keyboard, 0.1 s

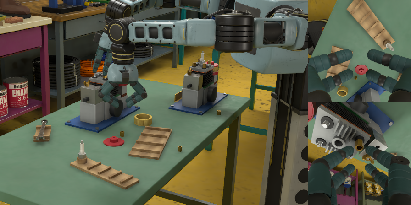R -177 454 1696, -29 96 -3, 11 0 -99, 18, tips 19 -17 131, 19 17 131, -19 17 131, -19 -17 131. L -73 458 1294, 0 100 0, -99 0 -13, 19, tips 19 18 109, 19 -18 109, -19 -18 109, -19 18 109. Base. Camera 648, 1 32 95, 100 -3 0

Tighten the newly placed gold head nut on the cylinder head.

R> d3 s3 q12 L> x1
